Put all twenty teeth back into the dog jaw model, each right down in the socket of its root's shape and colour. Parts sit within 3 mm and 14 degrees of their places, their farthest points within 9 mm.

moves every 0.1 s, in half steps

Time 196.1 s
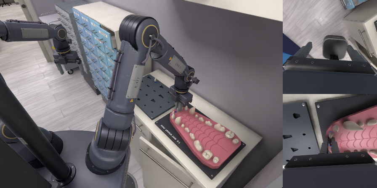C542 R539658391500600500556500417009e494544360 L396627436500600500599500489110e357541373

R499516497
R499514497
R499510497500500500510
R499506497e495504509
R499502497
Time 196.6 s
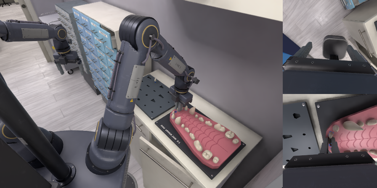C542 R539658391500600500555500417009e493544360 L396627436500600500599500489110e358541373

R499500497
hold
hold
hold
hold
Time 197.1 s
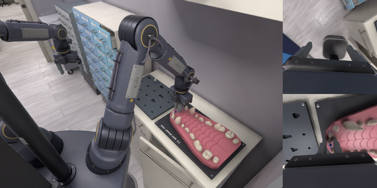C542 R539659391500600500556500417019e493544360 L396626436500600500599500489110e357541373

hold
R498490499
R498480499500498500500
R497472503500492500500
R497470509500484500500
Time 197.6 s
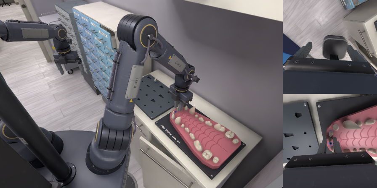C542 R539655391500600500557500418019e492543358 L396627436500600500599500489110e357541373

R490470522500474500500
R487472533500468500506
R480474548500462500500
R479480556500462500500
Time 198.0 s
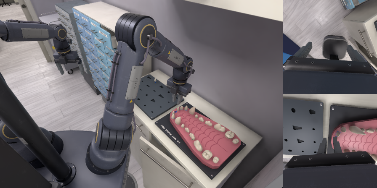C542 R536650398500600500574500433019e491542357 L396627436500600500599500489110e357541373

R477484562500462500500
R474486565500462500500
R473490567500460500500
R474492565500460500500
